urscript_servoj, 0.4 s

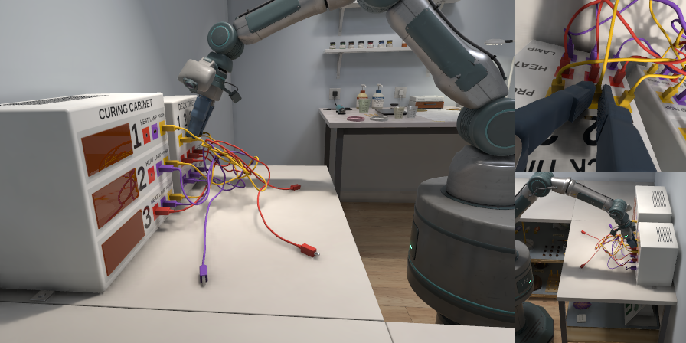R joints -15 36 76 17 48 -15, 713 234 161, 28 30 -91, -38 91 18, 9. Torso joints 38. Base. Camera 164 904 314, 45 -84 -30, -88 -47 -3
servoj([-0.2556, 0.6259, 1.3243, 0.2947, 0.8455, -0.2685])
rq_move(228)
set_torso([0.038])
set_base([0.000, 0.000, 0.0000])

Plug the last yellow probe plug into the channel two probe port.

servoj([-0.2574, 0.6126, 1.3476, 0.3010, 0.8160, -0.2779])
rq_move(197)
set_base([0.000, 0.000, 0.0003])
